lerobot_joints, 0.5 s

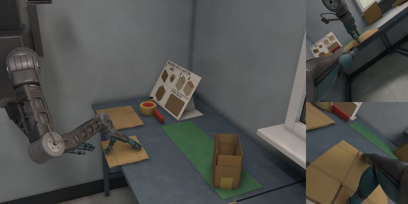R joints 4 45 -42 115 8 -65 57, 421 -209 802, -7 1 -100, 100 -4 -7, 96, tips 16 -26 117, 26 145 95, 8 155 99, -18 145 98. L joints -24 -2 -64 88 -78 -62 84, 206 -128 753, 30 -2 -95, -95 4 -30, 30, tips 55 -104 75, 26 -144 97, 4 -153 102, -17 -145 97. Torso joints 428. Base. Camera 101 -1440 1652, 34 84 -41, 93 -37 1
{"right_j1.pos": 4.0, "right_j2.pos": 45.2, "right_j3.pos": -42.5, "right_j4.pos": 115.0, "right_j5.pos": 7.7, "right_j6.pos": -64.5, "right_j7.pos": 57.0, "right_grip.pos": 100, "right_thumb_x.pos": 16.3, "right_thumb_y.pos": -25.7, "right_thumb_z.pos": 117.2, "right_index_x.pos": 26.5, "right_index_y.pos": 145.0, "right_index_z.pos": 95.3, "right_middle_x.pos": 7.8, "right_middle_y.pos": 155.4, "right_middle_z.pos": 99.5, "right_ring_x.pos": -17.8, "right_ring_y.pos": 144.7, "right_ring_z.pos": 97.6, "left_j1.pos": -24.0, "left_j2.pos": -1.8, "left_j3.pos": -64.0, "left_j4.pos": 87.8, "left_j5.pos": -78.2, "left_j6.pos": -62.2, "left_j7.pos": 83.8, "left_grip.pos": 31, "left_thumb_x.pos": 55.3, "left_thumb_y.pos": -103.5, "left_thumb_z.pos": 74.5, "left_index_x.pos": 26.5, "left_index_y.pos": -143.5, "left_index_z.pos": 97.1, "left_middle_x.pos": 4.5, "left_middle_y.pos": -153.4, "left_middle_z.pos": 102.1, "left_ring_x.pos": -17.2, "left_ring_y.pos": -144.8, "left_ring_z.pos": 97.4, "t1.pos": 428.2, "forward.pos": 0.0, "left.pos": 0.0, "turn_left.pos": 0.0}

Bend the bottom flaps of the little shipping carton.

{"right_j1.pos": 1.1, "right_j2.pos": 43.9, "right_j3.pos": -43.4, "right_j4.pos": 112.1, "right_j5.pos": -0.5, "right_j6.pos": -58.8, "right_j7.pos": 60.5, "right_grip.pos": 100, "right_thumb_x.pos": 19.1, "right_thumb_y.pos": -21.3, "right_thumb_z.pos": 119.5, "right_index_x.pos": 26.3, "right_index_y.pos": 146.5, "right_index_z.pos": 93.0, "right_middle_x.pos": -2.7, "right_middle_y.pos": 148.8, "right_middle_z.pos": 106.0, "right_ring_x.pos": -17.7, "right_ring_y.pos": 143.8, "right_ring_z.pos": 98.1, "left_j1.pos": -12.2, "left_j2.pos": -2.1, "left_j3.pos": -73.2, "left_j4.pos": 76.1, "left_j5.pos": -79.2, "left_j6.pos": -69.2, "left_j7.pos": 97.3, "left_grip.pos": 31, "left_thumb_x.pos": 54.8, "left_thumb_y.pos": -103.9, "left_thumb_z.pos": 75.3, "left_index_x.pos": 26.5, "left_index_y.pos": -143.5, "left_index_z.pos": 96.6, "left_middle_x.pos": 4.5, "left_middle_y.pos": -153.1, "left_middle_z.pos": 102.1, "left_ring_x.pos": -17.2, "left_ring_y.pos": -144.9, "left_ring_z.pos": 97.2, "t1.pos": 427.6, "forward.pos": 0.1, "left.pos": 0.0, "turn_left.pos": 0.0}
